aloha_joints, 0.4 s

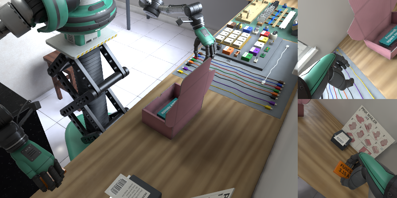R joints -35 62 39 100 81 -55 -21, 398 -532 885, 0 0 -100, 99 15 0, 40, tips 15 18 124, 21 74 125, 4 73 125, -13 72 121, -28 70 109. L joints 7 47 -2 121 46 -74 10, 462 281 903, 0 -1 -100, -97 25 0, 39, tips 15 -20 124, 21 -74 125, 4 -74 125, -13 -75 121, -28 -77 110. Torso joints 278. Base. Camera 846 -684 1535, -43 61 -67, 81 59 2
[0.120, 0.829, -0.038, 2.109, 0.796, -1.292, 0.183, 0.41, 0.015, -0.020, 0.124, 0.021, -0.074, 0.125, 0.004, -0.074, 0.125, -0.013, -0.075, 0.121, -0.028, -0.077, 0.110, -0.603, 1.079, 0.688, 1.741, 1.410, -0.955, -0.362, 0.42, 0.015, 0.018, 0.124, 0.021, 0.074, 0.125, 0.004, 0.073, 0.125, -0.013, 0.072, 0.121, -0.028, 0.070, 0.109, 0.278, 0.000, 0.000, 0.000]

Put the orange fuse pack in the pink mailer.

[0.120, 0.829, -0.037, 2.109, 0.796, -1.291, 0.182, 0.41, 0.015, -0.020, 0.124, 0.021, -0.074, 0.125, 0.004, -0.075, 0.125, -0.013, -0.076, 0.121, -0.028, -0.077, 0.110, -0.638, 1.095, 0.662, 1.855, 1.316, -0.920, -0.191, 0.26, 0.015, 0.030, 0.122, 0.021, 0.068, 0.124, 0.004, 0.070, 0.124, -0.013, 0.071, 0.121, -0.028, 0.070, 0.109, 0.278, 0.000, 0.000, 0.000]
